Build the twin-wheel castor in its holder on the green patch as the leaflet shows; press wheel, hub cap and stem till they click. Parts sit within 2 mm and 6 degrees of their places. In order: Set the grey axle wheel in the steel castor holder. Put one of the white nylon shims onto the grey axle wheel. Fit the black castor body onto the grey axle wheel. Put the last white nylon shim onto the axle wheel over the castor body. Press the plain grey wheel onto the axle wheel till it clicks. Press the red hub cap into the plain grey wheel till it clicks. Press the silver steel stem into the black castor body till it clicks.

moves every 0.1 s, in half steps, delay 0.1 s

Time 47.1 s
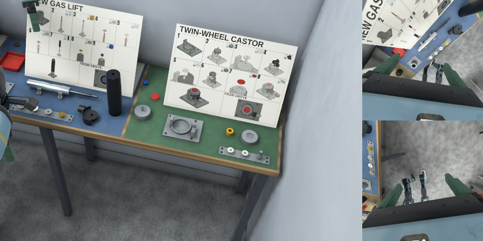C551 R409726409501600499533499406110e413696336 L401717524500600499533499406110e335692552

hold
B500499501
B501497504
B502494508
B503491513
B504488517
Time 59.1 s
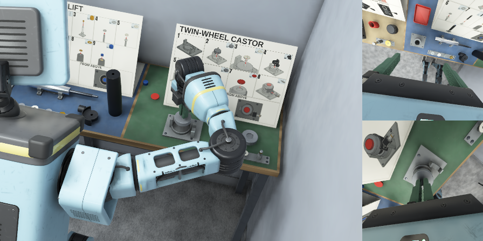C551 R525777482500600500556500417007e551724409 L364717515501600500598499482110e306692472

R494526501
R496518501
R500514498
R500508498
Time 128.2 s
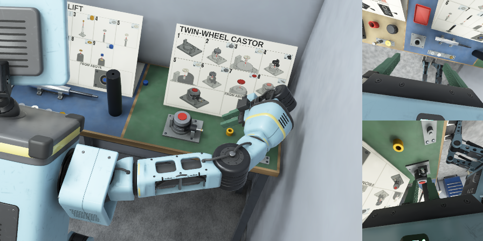C551 R557766472430570513481500402023e553727400 L364717515501600500598499482110e306692472

hold
hold
hold
hold
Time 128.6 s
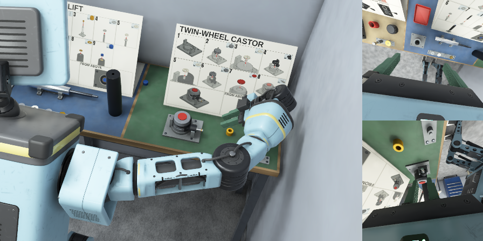C551 R557766472430570513481500402023e553727400 L364717515501600500598499482110e306692472

hold
hold
hold
hold
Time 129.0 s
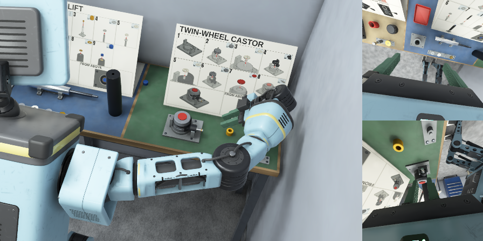C551 R557766472430570513481500402023e553727400 L364717515501600500598499482110e306692472

done
